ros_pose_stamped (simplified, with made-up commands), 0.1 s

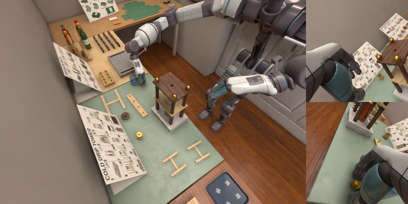R 689 -419 21, 0 0 -100, 34 94 0, 44, tips 22 26 153, 34 90 155, 9 91 155. L 684 195 395, 29 -19 -94, -77 54 -34, 36, tips 21 -30 153, 33 -87 155, 9 -86 155. Base. Camera 1063 317 861, -31 -49 -82, -81 58 -4
right_pose: {position: {x: 0.6886, y: -0.4190, z: 0.0213}, orientation: {x: 0.172, y: 0.985, z: 0.002, w: 0.000}}
right_gripper: {position: 0.0441}
right_thumb: {thumb_x: 0.0215, thumb_y: 0.0257, thumb_z: 0.1533}
right_index: {index_x: 0.0341, index_y: 0.0898, index_z: 0.1545}
right_middle: {middle_x: 0.0094, middle_y: 0.0906, middle_z: 0.1548}
left_pose: {position: {x: 0.6839, y: 0.1953, z: 0.3945}, orientation: {x: -0.457, y: 0.872, z: -0.153, w: 0.083}}
left_gripper: {position: 0.0363}
left_thumb: {thumb_x: 0.0213, thumb_y: -0.0296, thumb_z: 0.1528}
left_index: {index_x: 0.0332, index_y: -0.0866, index_z: 0.1546}
left_middle: {middle_x: 0.0085, middle_y: -0.0860, middle_z: 0.1546}
base: {forward: 0.0000, left: 0.0000, turn_left: 0.000}

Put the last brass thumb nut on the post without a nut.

right_pose: {position: {x: 0.6880, y: -0.4189, z: 0.0211}, orientation: {x: 0.172, y: 0.985, z: 0.001, w: 0.000}}
right_gripper: {position: 0.0385}
right_thumb: {thumb_x: 0.0215, thumb_y: 0.0302, thumb_z: 0.1533}
right_index: {index_x: 0.0341, index_y: 0.0863, index_z: 0.1545}
right_middle: {middle_x: 0.0094, middle_y: 0.0866, middle_z: 0.1548}
left_pose: {position: {x: 0.6839, y: 0.1953, z: 0.3942}, orientation: {x: -0.457, y: 0.872, z: -0.153, w: 0.083}}
left_gripper: {position: 0.0367}
left_thumb: {thumb_x: 0.0212, thumb_y: -0.0295, thumb_z: 0.1529}
left_index: {index_x: 0.0332, index_y: -0.0865, index_z: 0.1546}
left_middle: {middle_x: 0.0085, middle_y: -0.0860, middle_z: 0.1542}
base: {forward: -0.0001, left: 0.0000, turn_left: 0.000}
